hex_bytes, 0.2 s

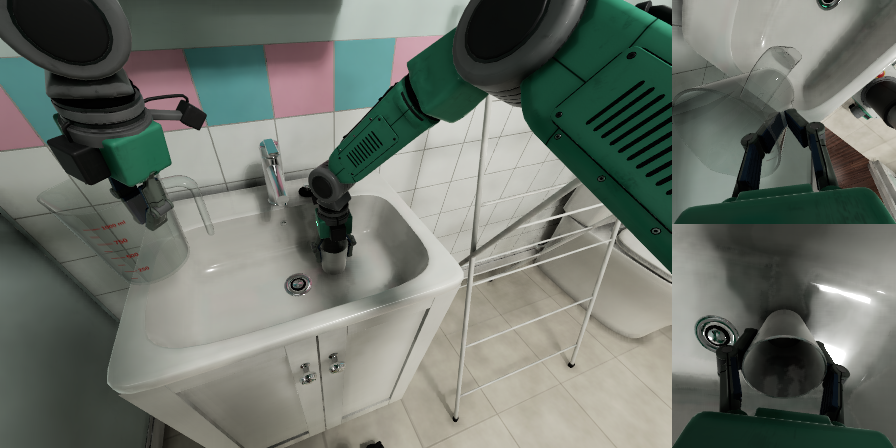R -5 497 446, 0 100 0, 97 0 25, 66. L -240 224 265, -21 97 9, 89 23 -39, 6. Base. Head -15 41. Camera 543, 0 67 75, 100 0 0

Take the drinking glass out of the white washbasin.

8008008007FE7F480383A800800800800800800FFF800800800800800
